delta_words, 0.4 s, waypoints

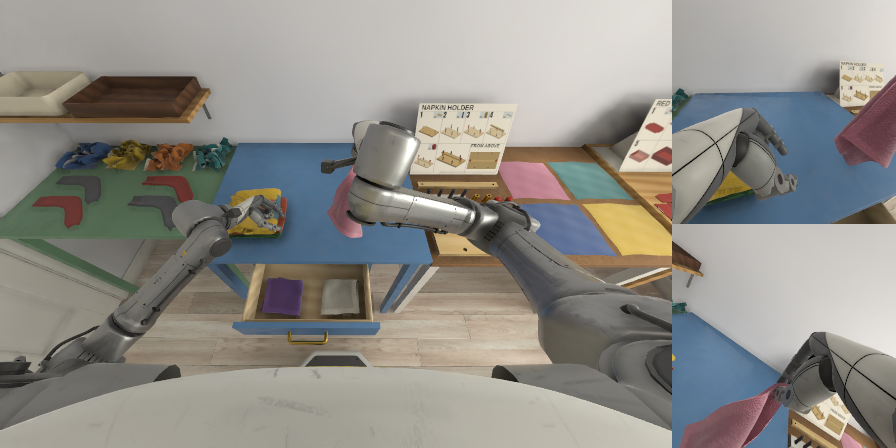R 57 351 442, 1 93 37, 0 -37 93, 0, tips 17 42 133, 18 58 134, 7 48 68, -11 47 60. L -176 558 415, 64 77 0, 0 0 -100, 19, tips 15 -26 134, 17 -75 136, 7 -47 80, -11 -44 71. Base. Head 0 54. Camera 1500, 0 81 58, 100 0 0

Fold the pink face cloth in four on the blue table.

R down 27 away 5 tipaway 0t501513495i502487494m500499500r500500500 L right 0 open 1t500500500i500500500m500500500r500500499 B500500500
